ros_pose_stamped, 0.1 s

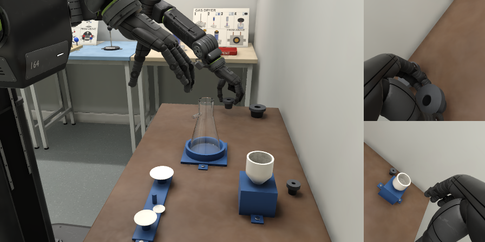R 480 -232 273, 0 0 -100, 100 0 0, 81, tips 13 -10 103, 18 89 104, 3 90 105, -11 90 102, -24 88 86. L 594 289 58, 0 0 -100, -97 26 0, 38, tips 13 -13 104, 20 -63 105, 5 -64 105, -8 -34 49, -18 -34 44. Camera 602 -724 425, -16 90 -41, 99 17 -1
right_pose: {position: {x: 0.4799, y: -0.2321, z: 0.2726}, orientation: {x: -0.707, y: -0.707, z: 0.001, w: 0.001}}
right_gripper: {position: 0.0806}
right_thumb: {thumb_x: 0.0125, thumb_y: -0.0104, thumb_z: 0.1033}
right_index: {index_x: 0.0178, index_y: 0.0890, index_z: 0.1043}
right_middle: {middle_x: 0.0033, middle_y: 0.0896, middle_z: 0.1053}
right_ring: {ring_x: -0.0106, ring_y: 0.0899, ring_z: 0.1022}
right_little: {little_x: -0.0237, little_y: 0.0878, little_z: 0.0858}
left_pose: {position: {x: 0.5938, y: 0.2892, z: 0.0578}, orientation: {x: 0.608, y: -0.794, z: 0.000, w: 0.000}}
left_gripper: {position: 0.0379}
left_thumb: {thumb_x: 0.0131, thumb_y: -0.0130, thumb_z: 0.1043}
left_index: {index_x: 0.0195, index_y: -0.0631, index_z: 0.1054}
left_middle: {middle_x: 0.0052, middle_y: -0.0640, middle_z: 0.1049}
left_ring: {ring_x: -0.0083, ring_y: -0.0339, ring_z: 0.0485}
left_little: {little_x: -0.0181, little_y: -0.0341, little_z: 0.0436}

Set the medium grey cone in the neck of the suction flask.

right_pose: {position: {x: 0.4798, y: -0.2323, z: 0.2727}, orientation: {x: -0.708, y: -0.707, z: 0.000, w: 0.001}}
left_pose: {position: {x: 0.5854, y: 0.2488, z: 0.0984}, orientation: {x: 0.608, y: -0.794, z: -0.001, w: 0.001}}
left_gripper: {position: 0.0232}
left_thumb: {thumb_x: 0.0131, thumb_y: -0.0211, thumb_z: 0.1032}
left_index: {index_x: 0.0193, index_y: -0.0589, index_z: 0.1045}
left_middle: {middle_x: 0.0051, middle_y: -0.0596, middle_z: 0.1037}
left_ring: {ring_x: -0.0083, ring_y: -0.0349, ring_z: 0.0477}
left_little: {little_x: -0.0179, little_y: -0.0346, little_z: 0.0431}
